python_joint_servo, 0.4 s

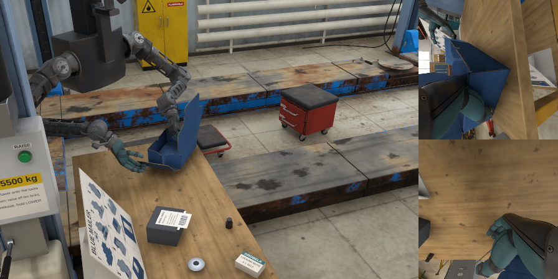R joints 25 71 -40 115 59 -40 -150, 580 -302 937, 94 31 -13, -19 16 -97, 67, tips 15 6 125, 21 88 126, 4 88 125, -12 90 122. L joints 37 36 -66 115 12 -63 -16, 522 73 844, 63 35 -69, -32 93 19, 4, tips 17 -41 123, 21 -61 125, 5 -59 123, -12 -55 120. Torso joints 336. Base. Camera 1614 -1296 1879, -49 71 -51, 82 57 1
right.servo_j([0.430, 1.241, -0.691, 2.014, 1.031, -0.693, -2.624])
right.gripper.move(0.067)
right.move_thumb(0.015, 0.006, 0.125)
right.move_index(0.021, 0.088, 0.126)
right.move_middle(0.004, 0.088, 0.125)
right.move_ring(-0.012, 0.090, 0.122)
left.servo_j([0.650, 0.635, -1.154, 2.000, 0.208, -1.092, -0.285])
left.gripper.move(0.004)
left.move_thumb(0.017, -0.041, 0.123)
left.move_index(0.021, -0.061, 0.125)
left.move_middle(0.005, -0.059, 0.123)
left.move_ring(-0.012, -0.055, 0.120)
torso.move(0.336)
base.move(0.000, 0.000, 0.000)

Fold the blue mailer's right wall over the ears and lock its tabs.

right.servo_j([0.644, 1.113, -0.663, 1.918, 1.423, -1.051, -2.623])
right.gripper.move(0.073)
right.move_thumb(0.015, 0.003, 0.125)
right.move_index(0.021, 0.091, 0.126)
right.move_middle(0.004, 0.091, 0.125)
right.move_ring(-0.012, 0.093, 0.122)
left.servo_j([0.654, 0.624, -1.168, 1.991, 0.190, -1.118, -0.295])
left.gripper.move(0.000)
left.move_thumb(0.016, -0.063, 0.113)
left.move_index(0.020, -0.044, 0.119)
left.move_middle(0.004, -0.055, 0.121)
left.move_ring(-0.011, -0.052, 0.118)
